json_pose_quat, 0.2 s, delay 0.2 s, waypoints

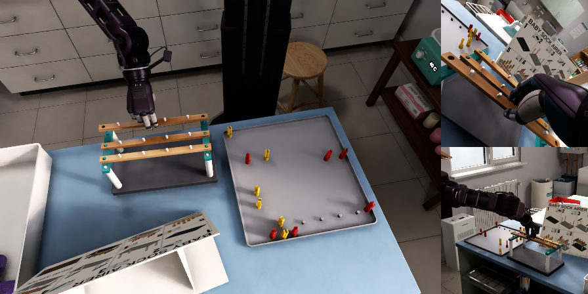R 473 -256 172, 2 0 -100, 97 23 2, 13, tips 13 26 105, 20 51 106, 5 51 105, -8 35 50, -18 34 46. Base. Camera 940 -15 809, -53 -8 -84, -10 99 -3
{"arm": {"position": [0.473, -0.256, 0.172], "rotation": [0.007, 0.621, 0.784, 0.004], "gripper": 0.013, "thumb": [0.013, 0.026, 0.105], "index": [0.020, 0.051, 0.106], "middle": [0.005, 0.051, 0.105], "ring": [-0.008, 0.035, 0.050], "little": [-0.018, 0.034, 0.046]}, "base": [0.000, 0.000, 0.000]}

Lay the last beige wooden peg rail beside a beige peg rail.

{"arm": {"position": [0.473, -0.257, 0.166], "rotation": [0.005, 0.621, 0.784, 0.003], "gripper": 0.000, "thumb": [0.013, 0.032, 0.103], "index": [0.020, 0.049, 0.105], "middle": [0.005, 0.048, 0.104]}}
